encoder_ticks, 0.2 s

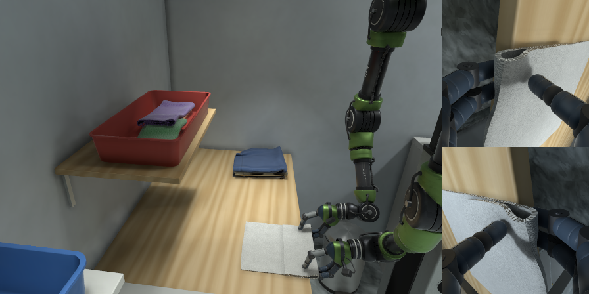R joints -98 -15 53 -78 -91 -34, 271 -114 13, 69 -1 -72, -72 8 -69, 18, tips 0 -17 146, 12 19 147, -12 19 146. L joints -96 -12 51 -80 -90 -36, 272 81 15, 69 0 -72, 72 6 69, 25, tips 0 21 145, 12 -22 146, -12 -20 146. Torso joints 810. Base. Camera 465 837 806, 13 -89 -43, -99 -14 0
938,1872,2651,1164,1009,1661,18,0,-17,146,12,19,147,-12,19,146,960,1914,2624,1137,1023,1637,25,0,21,145,12,-22,146,-12,-20,146,810,0,0,2048

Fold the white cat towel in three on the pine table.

924,1865,2668,1175,998,1652,9,0,-11,146,12,14,147,-12,14,146,946,1905,2644,1147,1013,1626,18,0,17,145,12,-18,146,-12,-16,146,810,0,0,2048
